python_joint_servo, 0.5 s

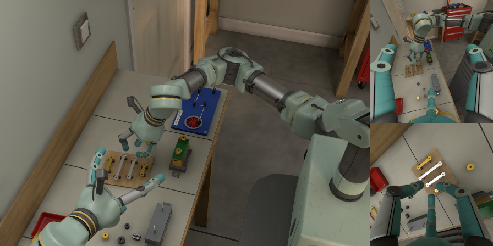R joints 86 38 -74 109 -147 113 2, 564 -164 117, 40 5 -92, -81 -46 -37, 27, tips 0 -26 147, 17 10 147, -17 10 147. L joints 70 30 -22 92 -97 112 -131, 474 93 340, -15 -93 -34, -91 0 42, 142, tips 0 82 147, 71 -41 147, -71 -41 147. Torso joints 340. Camera 202 615 1158, 18 -65 -74, -96 -27 1
right.servo_j([1.494, 0.665, -1.291, 1.897, -2.572, 1.971, 0.041])
right.gripper.move(0.027)
right.move_thumb(0.000, -0.026, 0.147)
right.move_index(0.017, 0.010, 0.147)
right.move_middle(-0.017, 0.010, 0.147)
left.servo_j([1.228, 0.531, -0.384, 1.605, -1.690, 1.959, -2.287])
left.gripper.move(0.142)
left.move_thumb(0.000, 0.082, 0.147)
left.move_index(0.071, -0.041, 0.147)
left.move_middle(-0.071, -0.041, 0.147)
torso.move(0.340)

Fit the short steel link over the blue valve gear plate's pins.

right.servo_j([1.509, 0.497, -1.345, 1.458, -2.426, 2.148, 0.098])
right.gripper.move(0.016)
right.move_thumb(0.000, -0.017, 0.146)
right.move_index(0.014, 0.008, 0.146)
right.move_middle(-0.014, 0.008, 0.146)
left.servo_j([1.232, 0.530, -0.384, 1.604, -1.690, 1.960, -2.284])
